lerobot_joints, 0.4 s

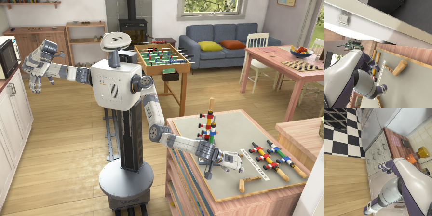R joints 116 73 -63 133 -81 104 -119, 360 -270 355, 0 0 -100, 100 0 0, 96, tips 15 -12 123, 21 106 124, 4 106 125, -13 107 122, -28 104 102. L joints 58 29 48 54 -77 -78 20, 398 800 121, -51 17 -84, 2 -98 -21, 26, tips 15 -18 124, 15 -75 125, 7 -44 74, -10 -40 66, -21 -39 59. Torso joints 644. Base. Camera 1312 746 932, -82 -28 -49, -33 94 2
{"right_j1.pos": 115.9, "right_j2.pos": 73.1, "right_j3.pos": -62.7, "right_j4.pos": 133.4, "right_j5.pos": -80.7, "right_j6.pos": 104.3, "right_j7.pos": -119.2, "right_grip.pos": 100, "right_thumb_x.pos": 14.9, "right_thumb_y.pos": -12.0, "right_thumb_z.pos": 123.1, "right_index_x.pos": 21.1, "right_index_y.pos": 105.7, "right_index_z.pos": 124.2, "right_middle_x.pos": 3.9, "right_middle_y.pos": 106.3, "right_middle_z.pos": 125.3, "right_ring_x.pos": -12.5, "right_ring_y.pos": 106.7, "right_ring_z.pos": 121.6, "right_little_x.pos": -28.1, "right_little_y.pos": 104.4, "right_little_z.pos": 102.2, "left_j1.pos": 57.6, "left_j2.pos": 29.1, "left_j3.pos": 48.3, "left_j4.pos": 53.8, "left_j5.pos": -77.0, "left_j6.pos": -78.1, "left_j7.pos": 20.3, "left_grip.pos": 27, "left_thumb_x.pos": 14.5, "left_thumb_y.pos": -18.3, "left_thumb_z.pos": 124.2, "left_index_x.pos": 14.9, "left_index_y.pos": -74.8, "left_index_z.pos": 125.5, "left_middle_x.pos": 6.7, "left_middle_y.pos": -43.6, "left_middle_z.pos": 74.1, "left_ring_x.pos": -10.1, "left_ring_y.pos": -40.1, "left_ring_z.pos": 66.0, "left_little_x.pos": -21.3, "left_little_y.pos": -39.4, "left_little_z.pos": 59.3, "t1.pos": 643.8, "forward.pos": 0.0, "left.pos": 0.0, "turn_left.pos": 0.0}

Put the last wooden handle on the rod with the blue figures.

{"right_j1.pos": 115.9, "right_j2.pos": 73.2, "right_j3.pos": -62.7, "right_j4.pos": 133.4, "right_j5.pos": -80.7, "right_j6.pos": 104.3, "right_j7.pos": -119.4, "right_grip.pos": 100, "right_thumb_x.pos": 14.9, "right_thumb_y.pos": -12.0, "right_thumb_z.pos": 123.1, "right_index_x.pos": 21.1, "right_index_y.pos": 105.6, "right_index_z.pos": 124.3, "right_middle_x.pos": 3.9, "right_middle_y.pos": 106.3, "right_middle_z.pos": 125.3, "right_ring_x.pos": -12.6, "right_ring_y.pos": 106.7, "right_ring_z.pos": 121.6, "right_little_x.pos": -28.2, "right_little_y.pos": 104.3, "right_little_z.pos": 102.2, "left_j1.pos": 59.4, "left_j2.pos": 36.3, "left_j3.pos": 49.0, "left_j4.pos": 36.0, "left_j5.pos": -74.7, "left_j6.pos": -69.4, "left_j7.pos": 37.2, "left_grip.pos": 27, "left_thumb_x.pos": 14.6, "left_thumb_y.pos": -18.0, "left_thumb_z.pos": 124.2, "left_index_x.pos": 14.9, "left_index_y.pos": -74.8, "left_index_z.pos": 125.5, "left_middle_x.pos": 6.6, "left_middle_y.pos": -43.7, "left_middle_z.pos": 74.2, "left_ring_x.pos": -10.2, "left_ring_y.pos": -40.0, "left_ring_z.pos": 66.0, "left_little_x.pos": -20.9, "left_little_y.pos": -39.4, "left_little_z.pos": 59.4, "t1.pos": 643.8, "forward.pos": -0.2, "left.pos": -0.2, "turn_left.pos": 0.0}
